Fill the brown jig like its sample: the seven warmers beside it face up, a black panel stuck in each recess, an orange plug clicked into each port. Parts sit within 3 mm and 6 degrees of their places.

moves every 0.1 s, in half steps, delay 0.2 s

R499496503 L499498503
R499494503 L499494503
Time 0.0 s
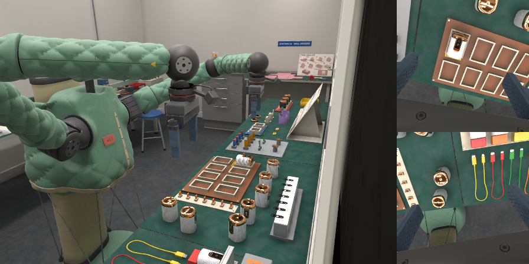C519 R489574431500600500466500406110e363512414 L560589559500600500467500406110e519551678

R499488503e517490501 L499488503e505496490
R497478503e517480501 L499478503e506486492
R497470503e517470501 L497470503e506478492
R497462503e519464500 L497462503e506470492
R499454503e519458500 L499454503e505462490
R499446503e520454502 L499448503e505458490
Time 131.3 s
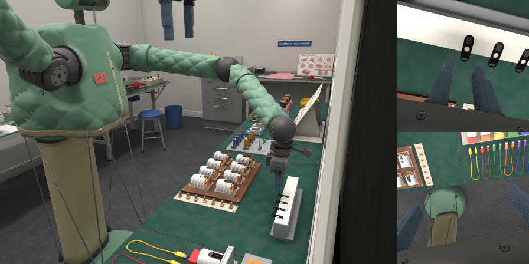C519 R489505431500600500467500406110e362443414 L566635478500600500460500408025e530543596

hold
L499504503
L498510501
L499518503
L499518503
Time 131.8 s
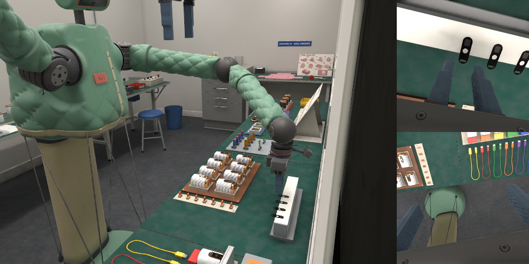C519 R489505431500600500466500406110e362443414 L566635477500600500460500409025e530544595

L499520504
L499516503
L499510503
L499504503
L501500502
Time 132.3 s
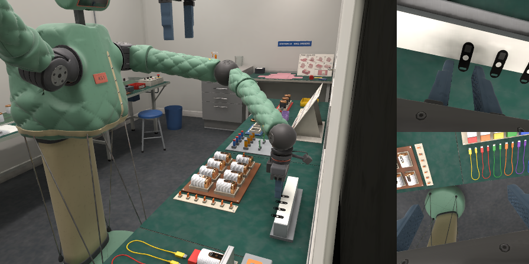C519 R489505431500600500467500406110e362443414 L567641477500600500460500409025e529547594

hold
hold
L499496503500500500485
hold
hold
hold
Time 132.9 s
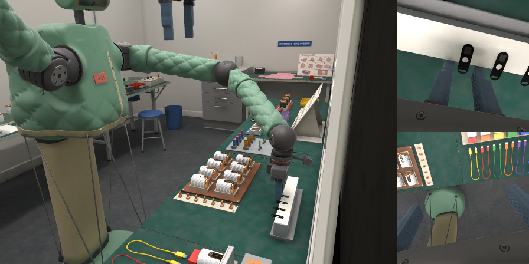C519 R489505431500600500467500406110e362443414 L567641477500600500460500409023e529548593

hold
L499498503500500500497
L499498503500500500506
hold
hold
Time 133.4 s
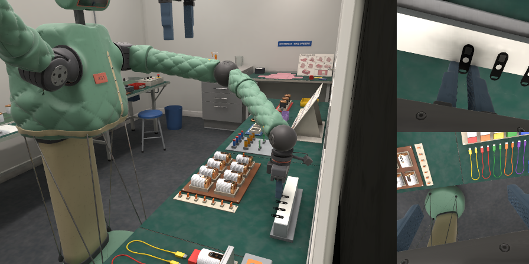C519 R489505431500600500467500406110e362443414 L567641477500600500460500409013e529548593

L499494503
L497492505
L493484511501500502500
L486478521502500506500
L471476541502500508500
L459480562504500511500
L448484580504500511500
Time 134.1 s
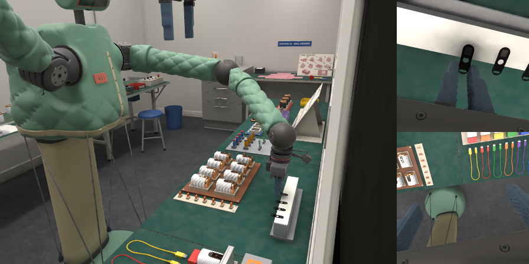C519 R489505431500600500467500406110e362443414 L566639479498600501460500409013e530546595

L441490589506500511500e514494569
L436492595506500511500e513494572
L435494597506500513500e510500575
L438494594506502513500e506504576
L439494591506502511500e504502570
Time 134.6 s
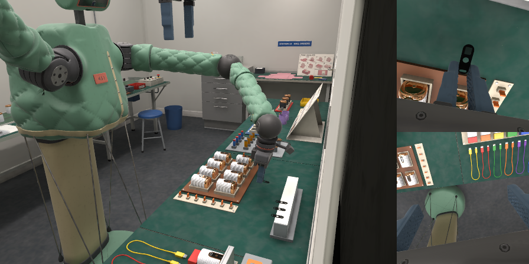C519 R489505431500600500467500406110e362443414 L552636499490599505460500409013e534542616

L444494586503500510500
L451494575503500510500
L465496554504500507500
L477496533504500505500
L489496516
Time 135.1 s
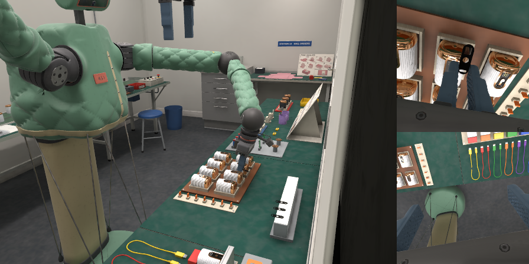C519 R489505431500600500466500406110e362443414 L537635521481598508459499409013e536541637

hold
L499498503
hold
hold
hold
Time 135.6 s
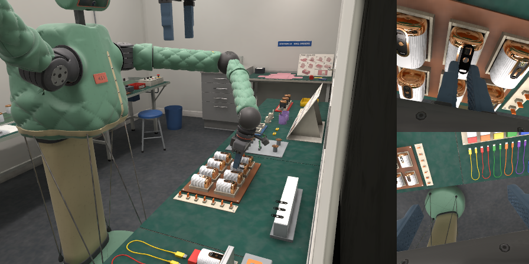C519 R489505430500600500466500406110e363443414 L535635525479597510459500409013e536541640

L494500506
L490504508
L486508509
L486510509
L488512508
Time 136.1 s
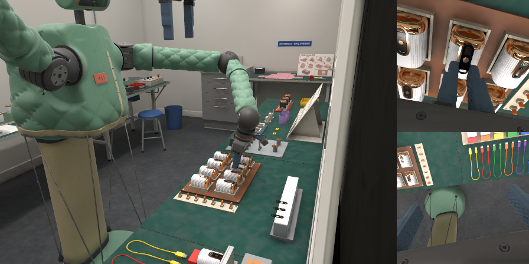C519 R489505431500600500467500406110e363443414 L534636526479597510459500409013e535541641

L491510505
L495508504
hold
L499500503
hold
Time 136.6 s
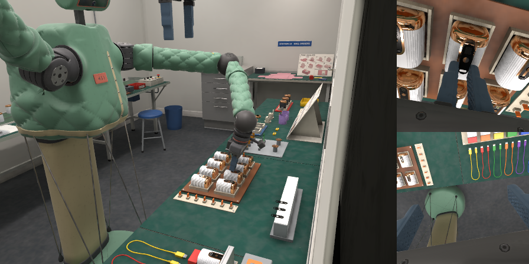C519 R489505431500600500467500406110e363443414 L531639527479597510459500409013e535543641

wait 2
L499500503
L501502502
L501504502
L499502503
L499502503
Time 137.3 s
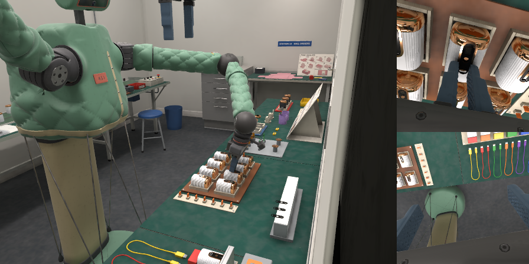C519 R489505431500600500467500406110e363443414 L531640527479597510459500409013e535544641

hold
hold
L499500503500500500510
L499500503500500500509
hold
hold
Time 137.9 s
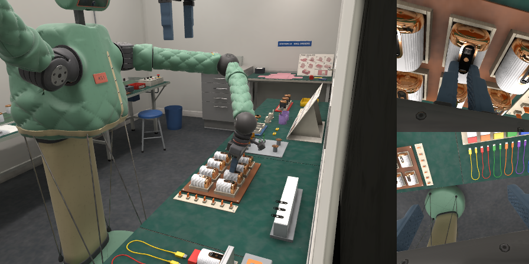C519 R489505431500600500467500406110e363443414 L531641527479597510459500409013e535544641

L499496503496500493500
L499486503492500482500
L494484496487500475500
L489490480486500471500e502484487
L488504477490500476500
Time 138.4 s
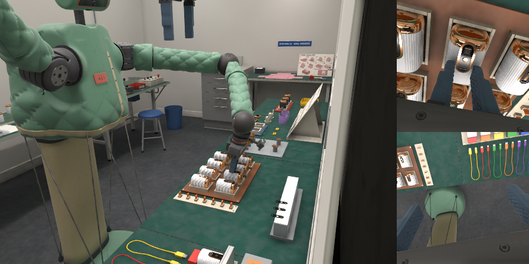C519 R489505431500600500467500406110e363443414 L532640527485599507459500409022e535543643

L493512485
L497518497
L499516503
L499514504
L499514504498500501500
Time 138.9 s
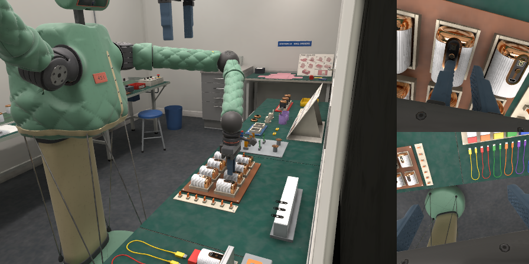C519 R489505430500600500467500406110e363443414 L530641523500600500459500409022e535541641

hold
hold
L499504504
L501494504
L512488498
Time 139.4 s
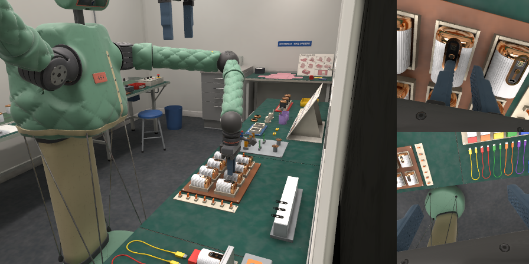C519 R489505431500600500466500406110e363443414 L530641523501600500459500409022e535541641

L521486493
L528490489
L526498489
L517504494
L506510500
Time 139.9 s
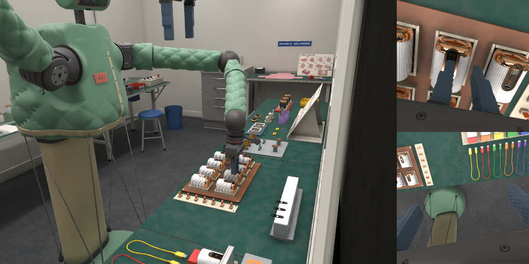C519 R489505431500600500467500406110e363443414 L534640521500600500459500409022e536541640

L499512503
L499512503
L499514503
hold
hold
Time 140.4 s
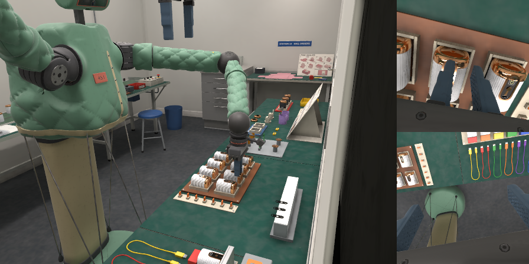C519 R489505431500600500467500406110e363443414 L536641520500600500459500409022e535542639

L498506501
L501498497498500501503
L509488482
L516478465
L525474441499500498500
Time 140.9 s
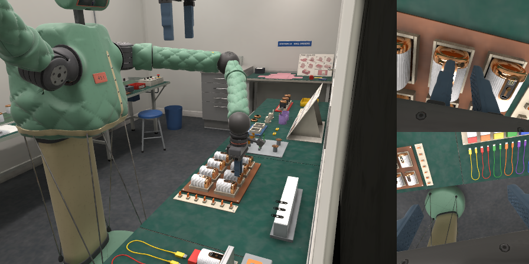C519 R490505431500600500466500406110e363443414 L537641519500600500459500409025e536542638

L533480426
L539484414
L543490412e490510400
L545492412
L545490412
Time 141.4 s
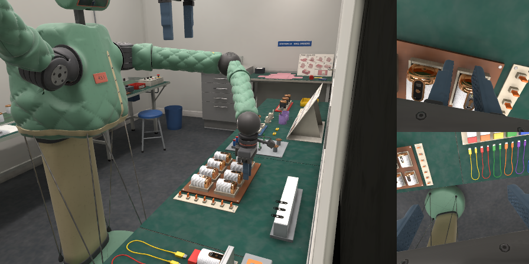C519 R489505431500600500467500406110e362443414 L544637504500600500459500409025e535541624

L543490412
L541490413497498499500
L536490423
L531490433
L522492453
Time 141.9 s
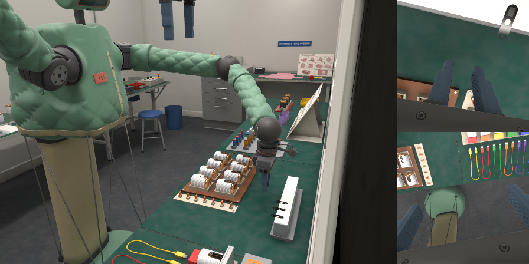C519 R489505431500600500467500406110e363443414 L557635480500600500460500409025e531544599

L514494472
L508496491
hold
L499496503
hold
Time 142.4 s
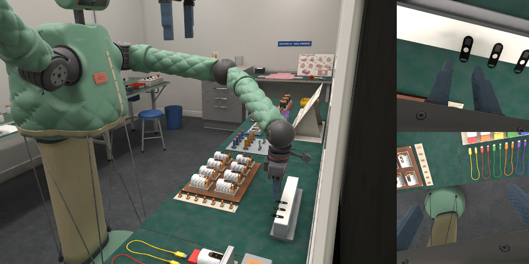C519 R489505431500600500467500406110e363443414 L562635468500600500460500408025e527545587

hold
hold
L499504503
L499510503
L499516503
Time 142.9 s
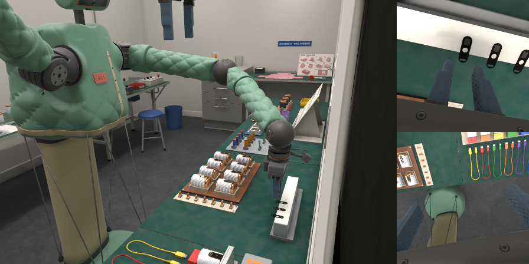C519 R489505431500600500467500406110e362443414 L562634468500600499460500408025e527545586

L499520503
L499520504
L499516504
L499510503
L500504500
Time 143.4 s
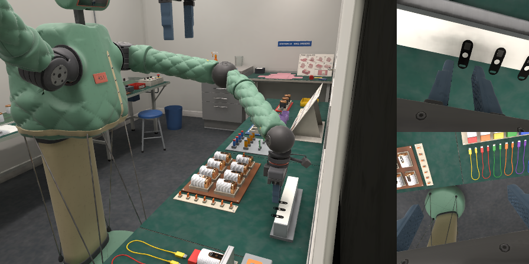C519 R489505431500600500467500406110e363443414 L562639468500600500460500408025e526548585

hold
hold
L499496503500500500485
hold
hold
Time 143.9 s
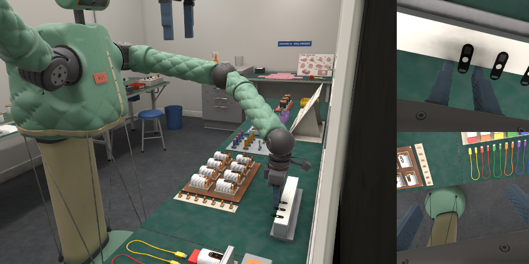C519 R489505431500600500467500406110e363443414 L563641468500600500460500408025e526549585

hold
hold
L499496503500500500497
L499496503500500500506
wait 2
L499494503
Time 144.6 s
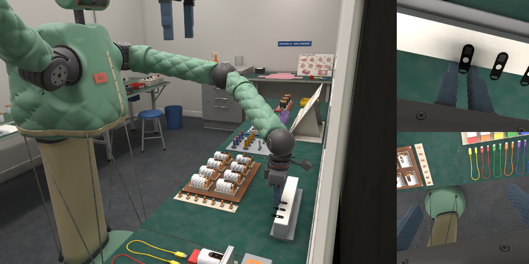C519 R489505431500600500467500406110e363443414 L563641467500600500460500408013e526549585

L497492505
L493484511501500502500
L487480519503500503500
L473478534504500507500
L461480553503500510500
L447486570503500510500
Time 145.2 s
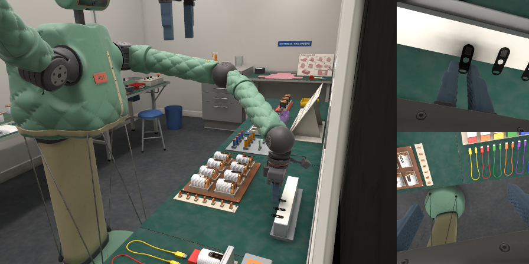C519 R489505431500600500467500406110e363443414 L561639469499600501460500408013e527548586

L439492583502500508500
L436494586502500508500
L434494587504500507500
L432496588504500507500e512498563
L433496585504502507500e510496562
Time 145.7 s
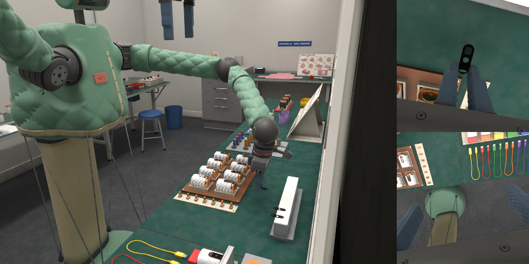C519 R489505431500600500467500406110e362443414 L548637486492600503460500408013e532545606

L436496586502502508500e508500563
L434496589503500510500
L434496589503500510500
L434496587504500507500
L434496587504500507500
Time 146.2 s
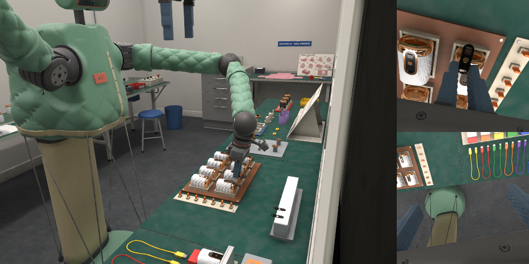C519 R489505431500600500467500406110e362443414 L531636509487599506459500409013e535542627

L435496584504500507500
L441498578502502508500
L448498567502500506500e496500546
L464496550501500504500
L476496531
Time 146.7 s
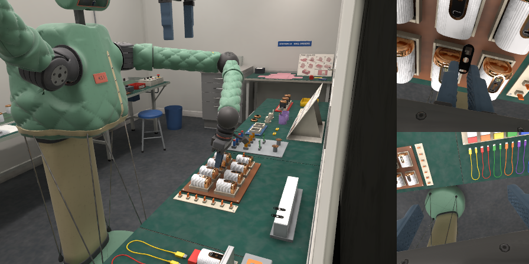C519 R489505431500600500467500406110e363443414 L515635530481598509459500409013e535542645

L488498514503500501500
L496498506
hold
hold
L493500504
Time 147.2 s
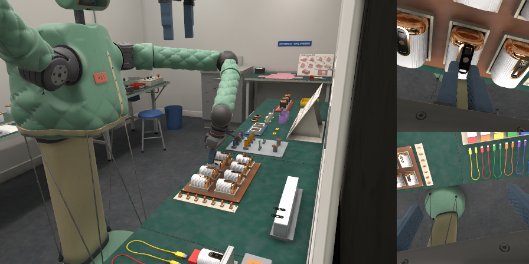C519 R489505431500600500467500406110e363443414 L509635537479597510459501409013e535541651

L488504508
L484510509
L486512509498500501500
L489512506
L491510505
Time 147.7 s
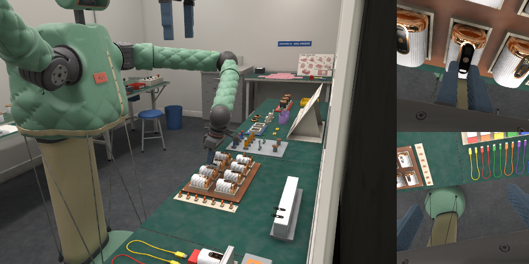C519 R489505431500600500467500406110e363443414 L508636538479597510459500409013e534542651

L495506504
L497502503
hold
hold
L499498503
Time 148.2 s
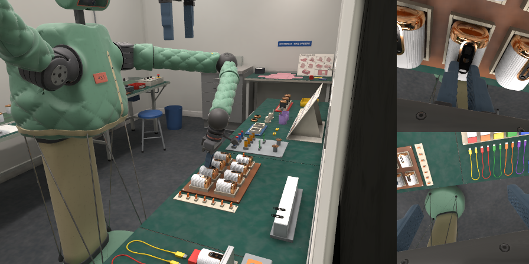C519 R489505431500600500467500406110e363443414 L506639538479597509459500409013e534544652

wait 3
L499500503
L499504503
L499504503
L499504503
hold
hold
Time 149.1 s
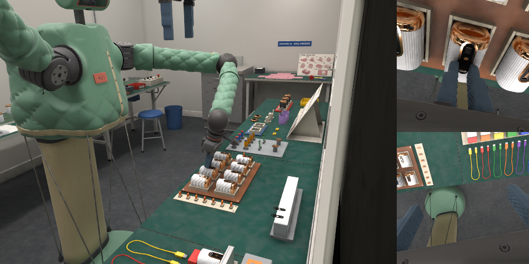C519 R489505431500600500467500406110e363443414 L506640539479597509459500409013e534545652

L498500501
hold
hold
L499500503
L499500503500500500510
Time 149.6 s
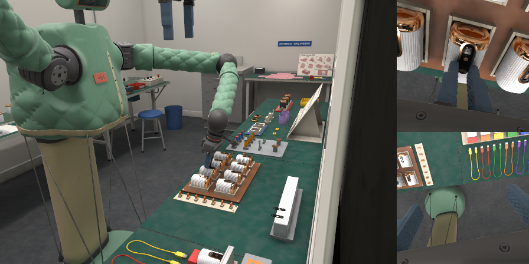C519 R489505431500600500467500406110e363443414 L506641538479597509459500409013e534545651

L499500503500500500509
hold
hold
L499498503499500498500
L499490503494500489500
L497484499489500478500
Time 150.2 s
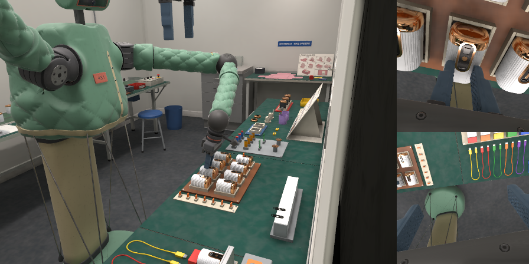C519 R489505431500600500467500406110e363443414 L506641539479597510459500409022e534545651

L494488487486500471500
L489496478486500471500
L490508482492500484500
L496516493498500494500
L500518500
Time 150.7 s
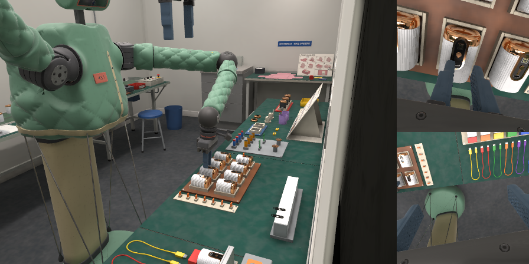C519 R489505431500600500467500406110e363443414 L505639536497600501459500409022e534542651

L499514504
L499514504
hold
hold
L499504504
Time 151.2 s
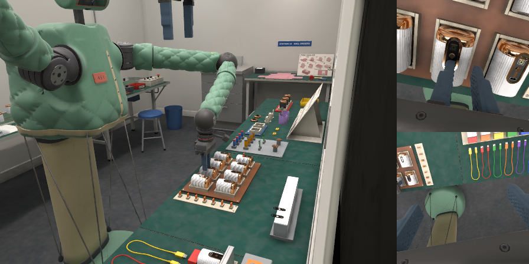C519 R489505431500600500467500406110e363443414 L504641534500600500459500409022e534544649

L503496503
L512490498e502492499
L523488493
L528490489
L526498489
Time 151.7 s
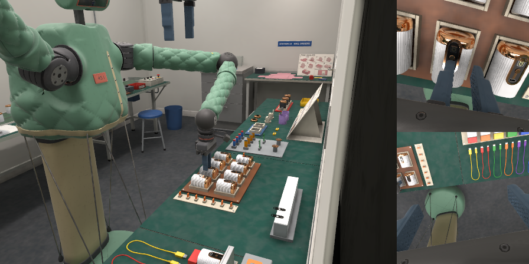C519 R490505431500600500466500406110e363443414 L506641534500600501459500409022e535543649

L516506492
L506510498
L499512503
L499512503
L499514503
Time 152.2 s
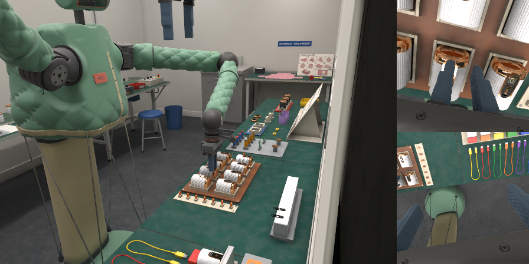C519 R489505431500600500467500406110e363443414 L511641532500600500459500409022e535543648

hold
hold
L501506502
L503496497498500501503
L513484481
